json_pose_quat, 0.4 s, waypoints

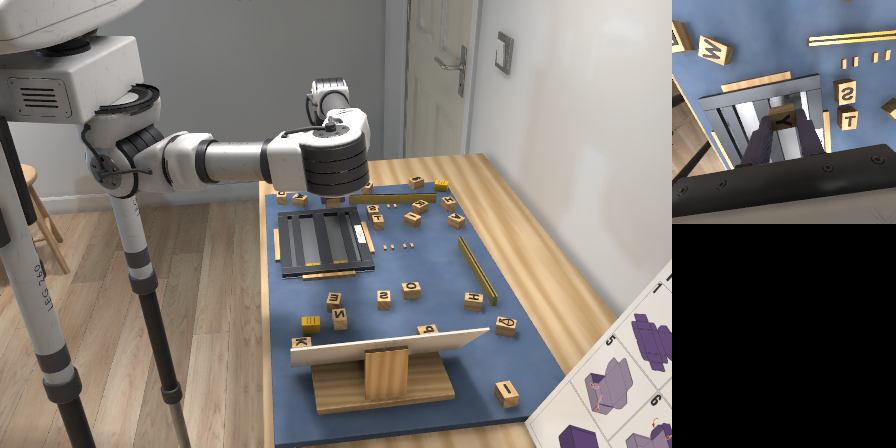R 519 293 74, 0 0 -100, 95 32 0, 29. Base. Camera 744 -839 677, -16 85 -50, 98 18 -3
{"arm": {"position": [0.519, 0.293, 0.074], "rotation": [0.001, 0.584, 0.812, -0.001], "gripper": 0.029}, "base": [0.000, 0.000, 0.000]}

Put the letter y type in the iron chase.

{"arm": {"position": [0.513, 0.290, 0.068], "rotation": [0.000, 0.597, 0.802, 0.000], "gripper": 0.023}}
